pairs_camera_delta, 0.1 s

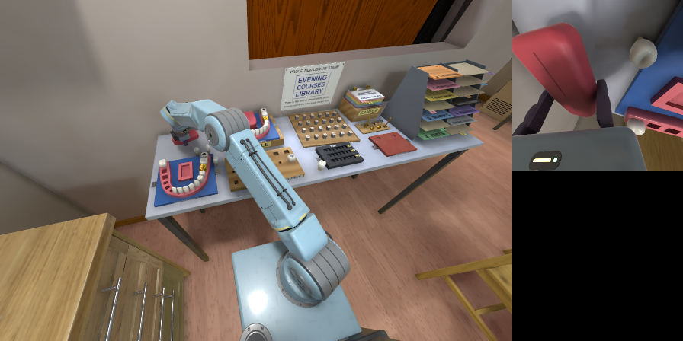R -343 -135 828, -17 42 89, 55 79 -27, 67. Base. Head -14 51. Camera 1534, 0 -63 -78

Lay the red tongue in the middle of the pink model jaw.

position x=+35 y=-7 z=-13 rotation rx=+0.3 ry=+6.1 rz=+7.2 grip=-8
